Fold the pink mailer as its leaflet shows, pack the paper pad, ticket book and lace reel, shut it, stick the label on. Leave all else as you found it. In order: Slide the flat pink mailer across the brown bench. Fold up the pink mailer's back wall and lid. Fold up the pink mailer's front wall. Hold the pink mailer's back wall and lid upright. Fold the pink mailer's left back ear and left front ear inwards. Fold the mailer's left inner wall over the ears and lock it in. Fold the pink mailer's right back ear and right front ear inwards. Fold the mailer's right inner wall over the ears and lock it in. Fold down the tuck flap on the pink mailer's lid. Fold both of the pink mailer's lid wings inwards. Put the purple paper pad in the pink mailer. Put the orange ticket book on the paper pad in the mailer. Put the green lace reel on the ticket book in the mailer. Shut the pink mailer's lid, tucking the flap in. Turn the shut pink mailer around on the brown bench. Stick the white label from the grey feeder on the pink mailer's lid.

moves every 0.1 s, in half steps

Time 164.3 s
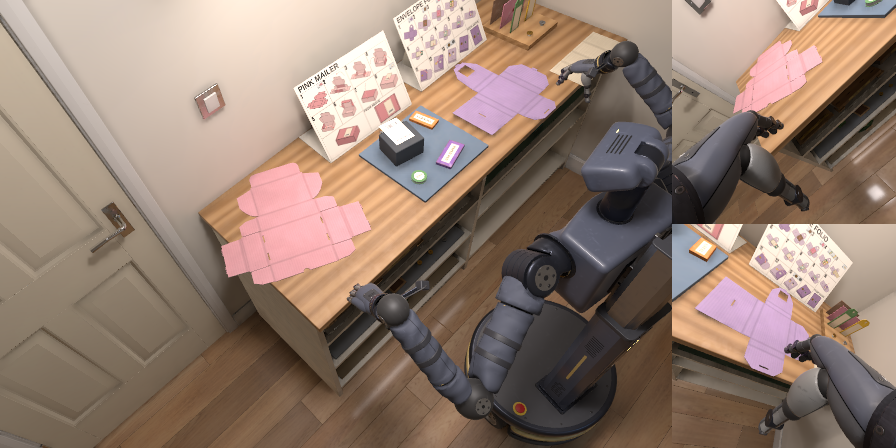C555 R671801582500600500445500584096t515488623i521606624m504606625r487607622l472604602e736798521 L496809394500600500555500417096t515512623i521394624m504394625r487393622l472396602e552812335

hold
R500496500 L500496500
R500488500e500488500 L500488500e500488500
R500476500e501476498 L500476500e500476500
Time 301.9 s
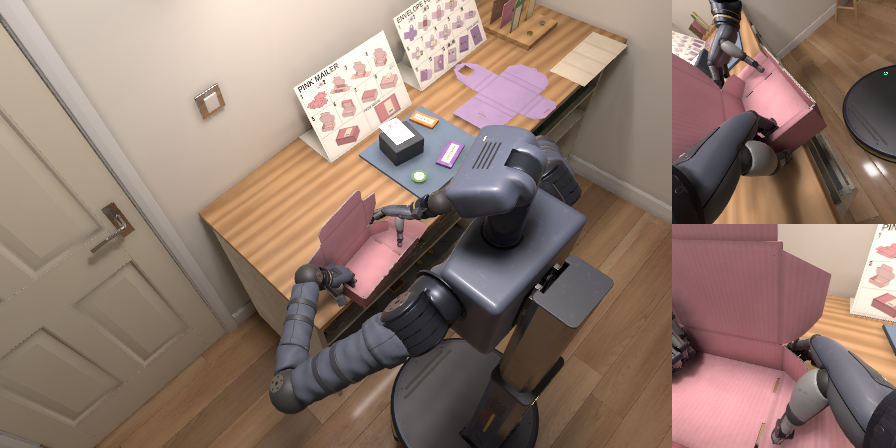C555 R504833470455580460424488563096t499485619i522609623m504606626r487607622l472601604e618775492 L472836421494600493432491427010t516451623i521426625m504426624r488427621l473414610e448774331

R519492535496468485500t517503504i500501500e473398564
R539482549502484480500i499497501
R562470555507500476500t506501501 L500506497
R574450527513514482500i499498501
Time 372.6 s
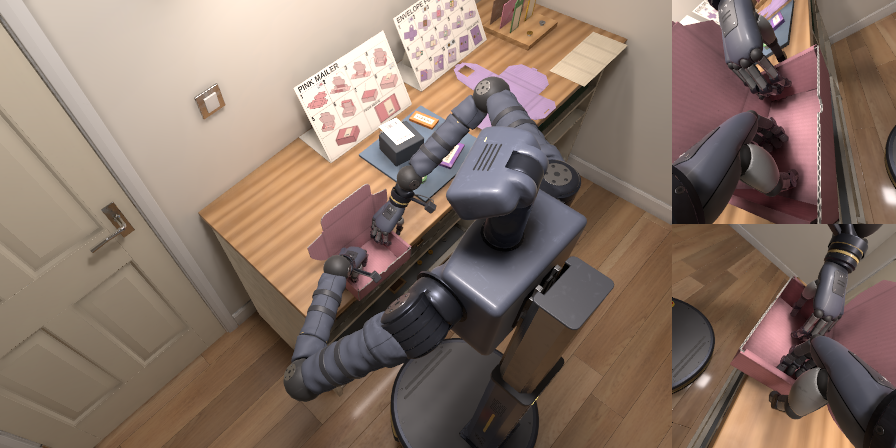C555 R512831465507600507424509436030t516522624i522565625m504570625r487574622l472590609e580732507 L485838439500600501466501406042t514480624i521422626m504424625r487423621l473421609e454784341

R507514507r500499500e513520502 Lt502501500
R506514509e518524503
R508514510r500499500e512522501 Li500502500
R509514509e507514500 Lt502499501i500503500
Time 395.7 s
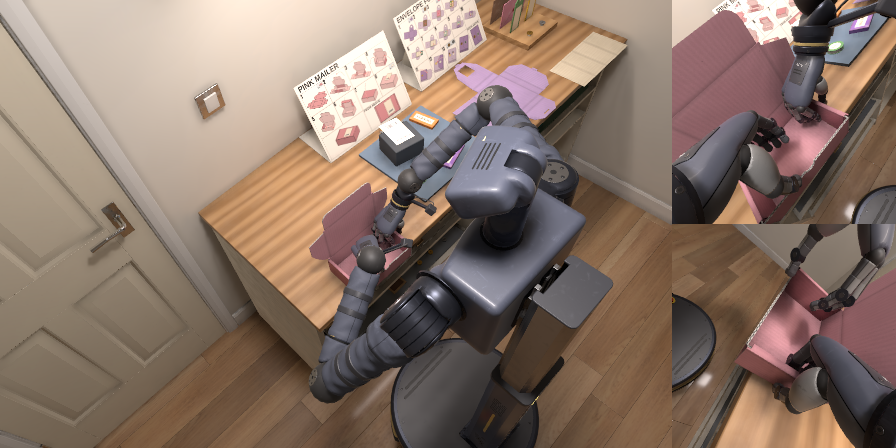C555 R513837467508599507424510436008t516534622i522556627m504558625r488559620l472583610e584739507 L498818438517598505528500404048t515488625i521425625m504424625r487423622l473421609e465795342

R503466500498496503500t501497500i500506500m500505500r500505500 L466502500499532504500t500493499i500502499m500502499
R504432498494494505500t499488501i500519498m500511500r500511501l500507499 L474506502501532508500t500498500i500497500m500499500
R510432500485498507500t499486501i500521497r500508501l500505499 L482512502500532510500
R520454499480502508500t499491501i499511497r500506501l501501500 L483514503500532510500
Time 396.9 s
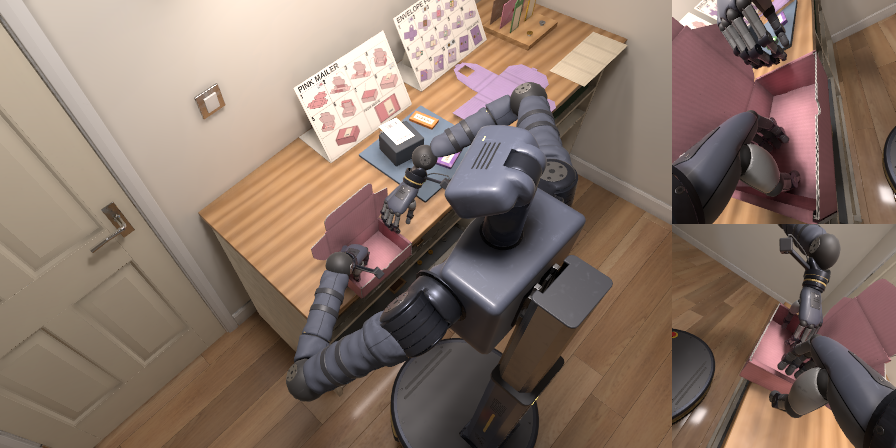C555 R520819468500599487424491436032t515523624i521570626m504570625r488571621l472580609e606740508 L486836439500600500469500405043t515482624i521424625m504424625r487423622l473421609e456786340

Rl500493500 L500526500
L503522500
L500524497
R499502502
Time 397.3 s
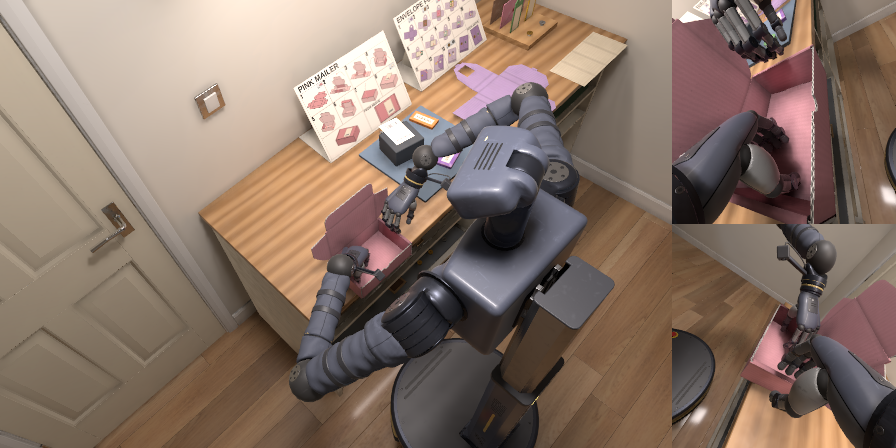C555 R520819468499599487424491436032t515523624i521570626m504570625r488571621l472573609e606740508 L487838440500600500469500405045t515484624i521424625m504424625r487423622l473421609e456787341

hold
Lt500497500
R498500503
R495502507 Lm500499500
R492508511498498499500 Lt500496501i500499501m500499501
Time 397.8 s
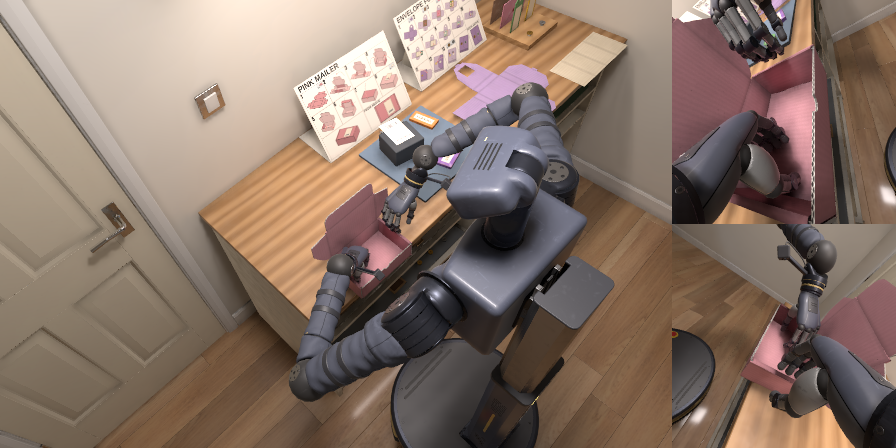C555 R520819468499599487424491436032t515523624i521570626m504570625r488571621l472573609e606740508 L487838440500600500469500405045t515484624i521424625m504424625r487423622l473421609e456787341

R494516508e490504500
R497520505500498500500
R498520503 Lt500495499
R497518500 Li500498500m500499500
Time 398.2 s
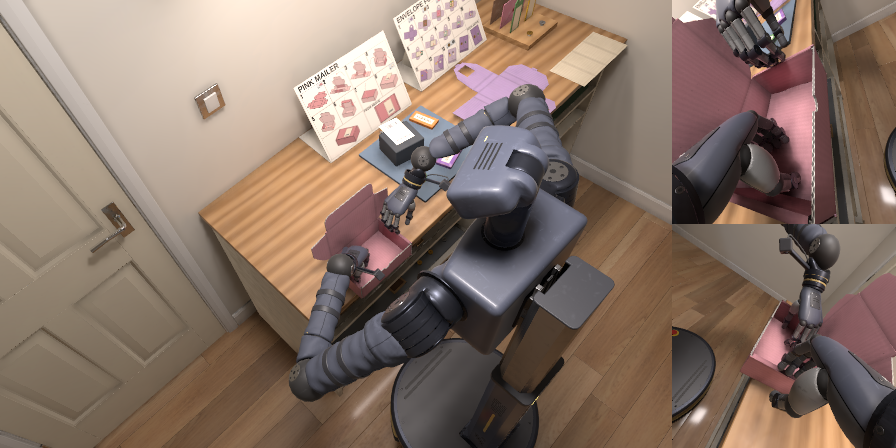C555 R519822469499599487425491435031t515523624i521570626m505569624r488571621l472573609e605741508 L487838440500600500469500405045t515484625i521424626m504424626r487423622l473421609e456786341

R500522503
R501526506m499503502 L500524497t501495500
R501526506i500501500m499504503
hold
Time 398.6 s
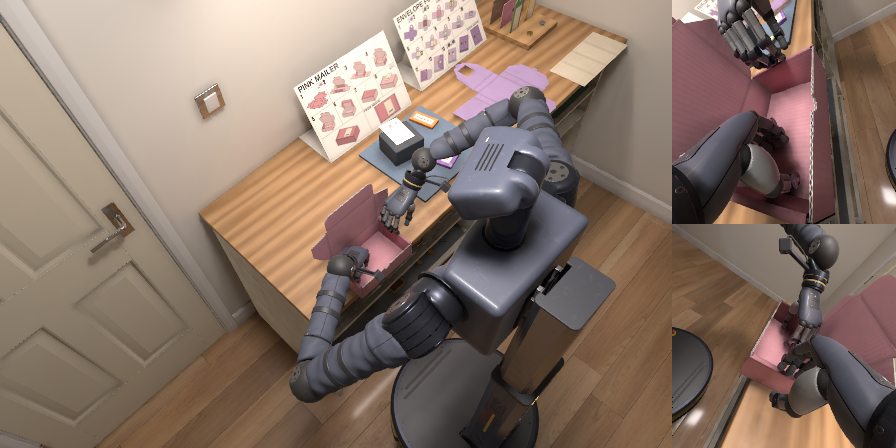C555 R519822469498599487425489435030t515523624i521569625m504568623r488569621l472573609e605742507 L487838440500600501469501405045t515483624i521423625m504423625r487423622l473421609e456787341

Rm499505504r500502501 Lt501495500
Rm499506505
R503526507i500502500r499503501
R503532507m498507505
R503538507m498508506 Lm500501500
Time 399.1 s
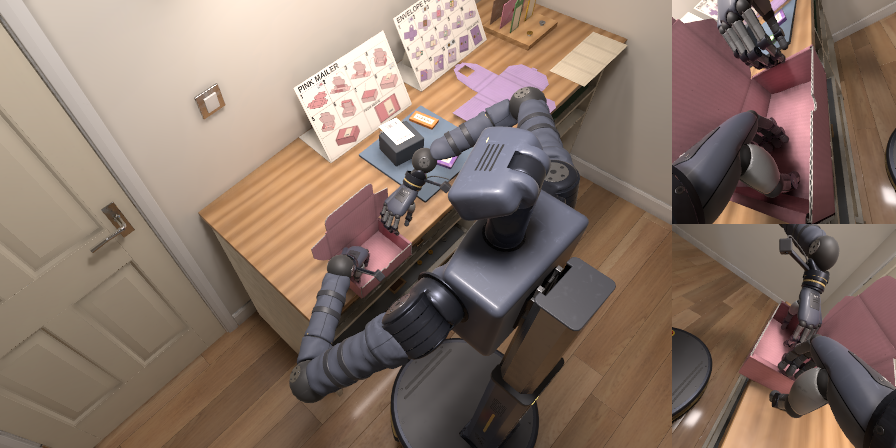C555 R519823468497599487425489435031t515523624i521571625m504568623r487569621l472573609e605742507 L487838440500600501469501405045t514483624i521423625m504423625r487423622l473421609e456787341

R504544508 Lt502495500i501500500
R505548511i500499500m499509507r500504502
R505548511m499510507r500505502
Rm499511508
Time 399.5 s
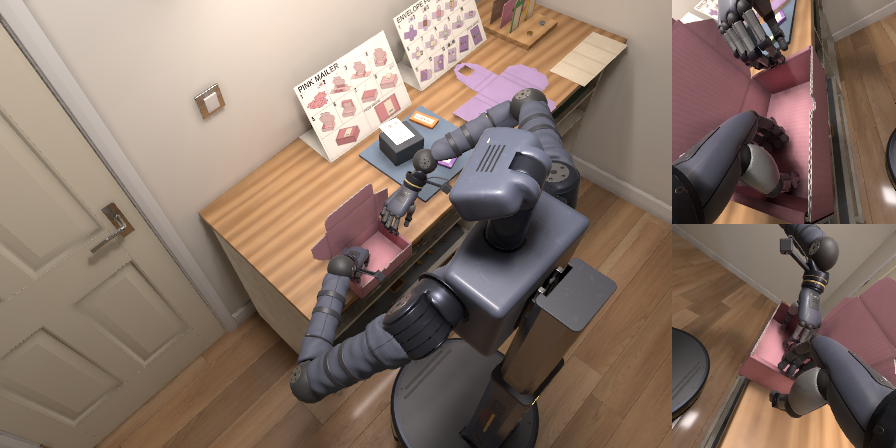C555 R519823468495599487425487434031t515523624i521571625m504567622r487569621l472573609e605743507 L487838439499600501469501405044t514482624i521423625m504423625r487423622l473421609e456787341

Rm498512508r500506502
Rr500506502 Li500501501
R505544511r500506502 Lt503495501
R505522511 Li500502500
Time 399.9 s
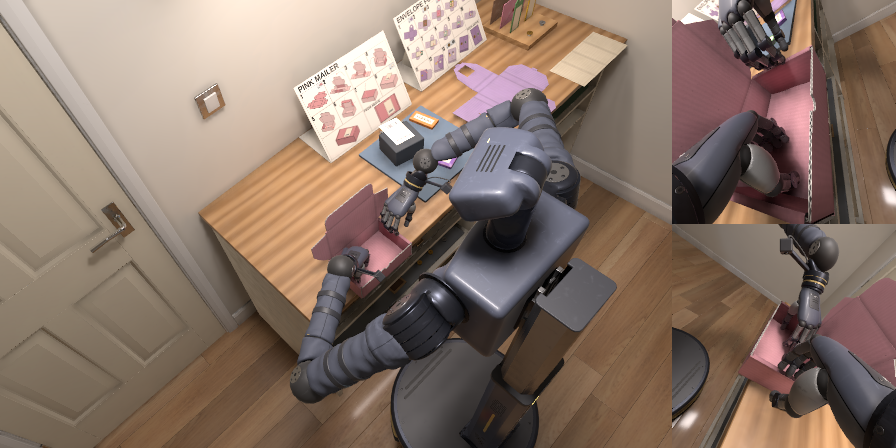C555 R519823468495599487425488434031t515523624i521570625m504567622r488572622l472573609e606743507 L487838440500600501469501405044t514483625i521423626m504424625r487423622l473421609e456787341

R505496511m498512508r500506502
R503480507m498512507r500498499e495476504 Lt503496500
R502472501r500496498e498474503 Lt503495500
R500476500m501497498e499482502
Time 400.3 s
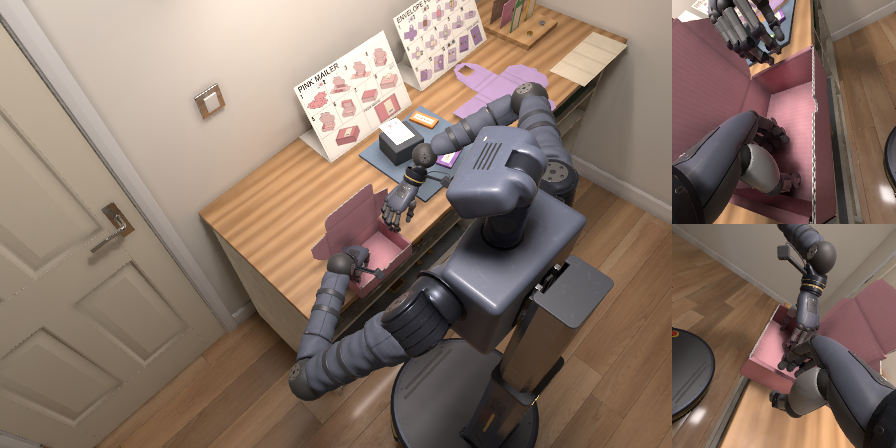C555 R520818469499599487425491435037t515523624i521570625m502580630r488572622l472573609e606740508 L487838440500600500469500405045t515484625i522425625m504424625r487423622l473421609e456787341

Rm502492495 Lt503493499i500499500m500499500
Rm502492495
hold
Li499500500
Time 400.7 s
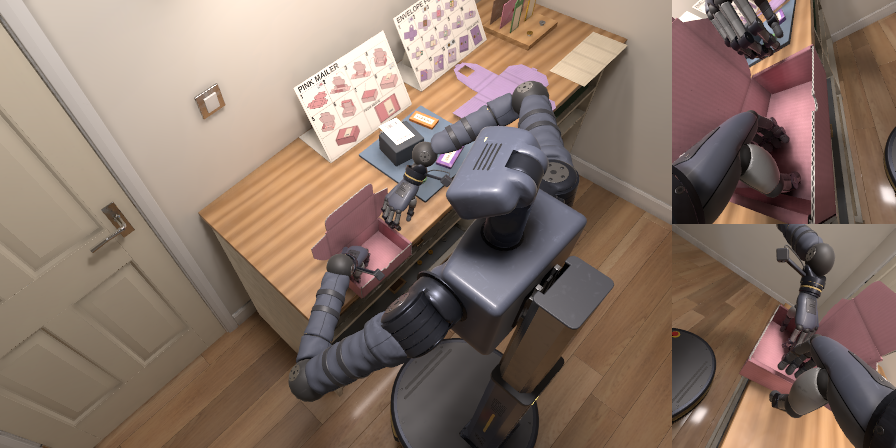C555 R520817469500599487425491435032t515523624i521570625m504571625r488571621l472573609e606738508 L487838440500600500469500405045t515484624i521424625m504424625r487423622l473421609e456787341

hold
Lt503493499
R500502503 Lt503493500
hold
Lt503492500
hold
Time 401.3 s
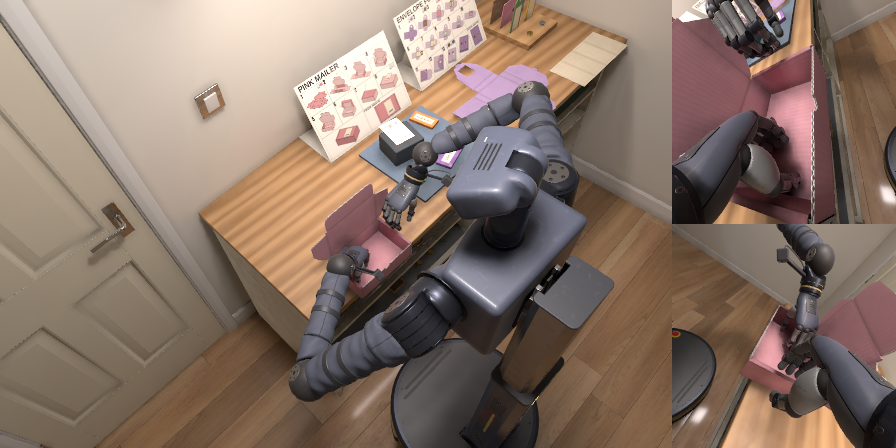C555 R521817469500599487425491435032t515523624i521570625m504571625r488571621l472573609e607738508 L487838440500600500469500405045t515484624i521424625m504424625r487423622l473421609e456787341

Li499500501
R500494507493504503500t500491500i500509500m500509500r500509500l500509500
R509478516484510513500t500488500i500512500m500512500r500512500l501510500 L500528500500498500500
R516466523476514520500 L500530503
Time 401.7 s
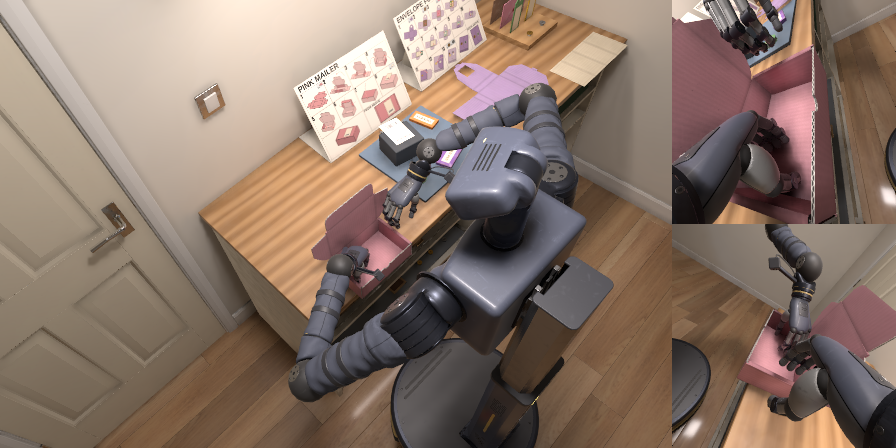C555 R522814470493598479423482439051t515514624i521580625m504580625r487581621l473581609e611740507 L487838440500600501469501405045t515484625i521425626m504423625r487423622l473421609e456787341

R519464525473514521500r500504500l500505500 Lt502491499i500499500
R516464526473514521500m500501500 Li500498500
R512464525472516522500 Lt503488499
R507460525472516522500 Li500497500
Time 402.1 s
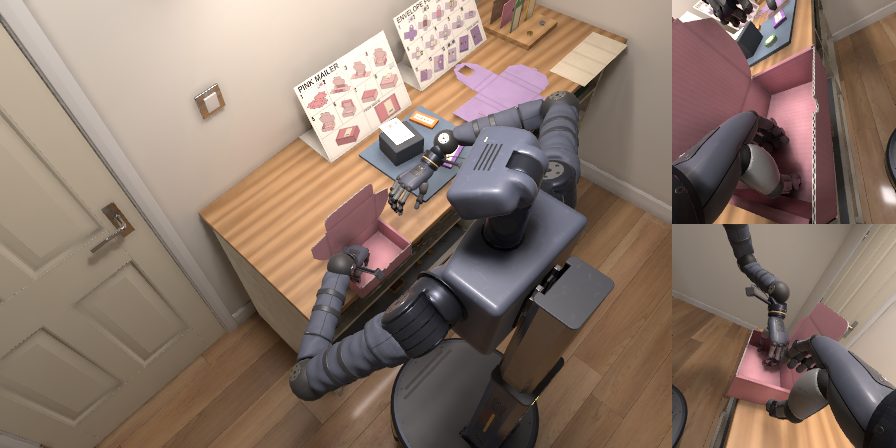C555 R525805474474589463421458454056t515511624i521582625m504583625r487583621l472585609e626744502 L487838441500600500469500405046t515486624i521426625m504423625r487423622l473421609e456787342

R503456527473514521500 Lt502487499i500496501
R499452529473514521500e534522480 Lt502487499m500501500
R497452529473516521500e533530477 Lt502486499
R498454528473514521500e527528479 Li501496501
